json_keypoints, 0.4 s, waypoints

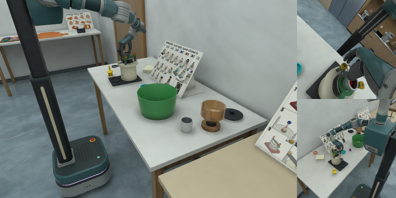R 454 6 950, -13 -3 -99, -97 -21 13, 31, tips 15 24 125, 24 70 125, 6 70 125, -10 40 66, -21 39 59. Base. Camera 29 -1288 1333, 36 80 -48, 90 -43 -4
{"arm": {"points": [469.6, 9.4, 1068.7, 478.9, 11.3, 946.4, 429.1, 0.4, 953.2], "thumb": [15.1, 23.5, 124.5], "index": [24.1, 70.2, 125.2], "middle": [6.5, 69.7, 125.5], "ring": [-9.8, 40.3, 65.9], "little": [-21.2, 39.3, 59.1]}, "base": [0.0, 0.0, 0.000]}

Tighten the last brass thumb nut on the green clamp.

{"arm": {"points": [469.6, 10.4, 1060.7, 479.5, 12.2, 938.4, 429.7, 0.6, 945.1], "thumb": [15.3, 23.6, 124.5], "index": [24.0, 70.3, 125.1], "middle": [6.5, 69.5, 125.8], "ring": [-9.9, 40.3, 65.4], "little": [-20.8, 39.4, 59.1]}, "base": [0.1, 0.0, 0.000]}
